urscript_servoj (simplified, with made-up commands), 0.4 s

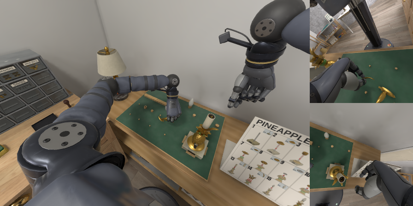R joints 119 9 -98 82 106 -102 91, 477 6 353, -44 0 -90, 82 -41 -40, 16, tips 15 25 124, 15 68 126, 7 44 74, -10 40 66, -21 39 59. L joints 68 49 -76 90 107 -91 -97, 463 232 91, 6 7 -100, 72 69 9, 0, tips 15 -38 125, 16 -53 126, 6 -43 71, -10 -41 63, -21 -39 57. Torso joints 659. Base. Camera 113 51 613, 55 44 -71, 63 -78 0
right: servoj([2.0805, 0.1495, -1.7062, 1.4370, 1.8577, -1.7799, 1.5924])
right: rq_move(213)
right: set_thumb([0.015, 0.025, 0.124])
right: set_index([0.015, 0.068, 0.126])
right: set_middle([0.007, 0.044, 0.074])
right: set_ring([-0.010, 0.040, 0.066])
right: set_little([-0.021, 0.039, 0.059])
left: servoj([1.1845, 0.8548, -1.3283, 1.5688, 1.8694, -1.5910, -1.6900])
left: rq_move(255)
left: set_thumb([0.015, -0.038, 0.125])
left: set_index([0.016, -0.053, 0.126])
left: set_middle([0.006, -0.043, 0.071])
left: set_ring([-0.010, -0.041, 0.063])
left: set_little([-0.021, -0.039, 0.057])
set_torso([0.659])
set_base([0.000, 0.000, 0.0000])

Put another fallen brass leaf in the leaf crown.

right: servoj([2.0942, 0.0866, -1.6854, 1.4310, 1.7667, -1.7415, 1.3536])
right: set_thumb([0.015, 0.025, 0.125])
right: set_index([0.015, 0.069, 0.126])
left: servoj([1.1896, 0.8551, -1.3172, 1.6281, 1.8327, -1.4663, -1.3444])
left: set_thumb([0.015, -0.042, 0.124])
left: set_index([0.017, -0.049, 0.124])
left: set_middle([0.006, -0.043, 0.072])
left: set_ring([-0.010, -0.041, 0.062])
left: set_little([-0.021, -0.039, 0.058])
set_torso([0.658])
set_base([0.000, 0.000, 0.0001])
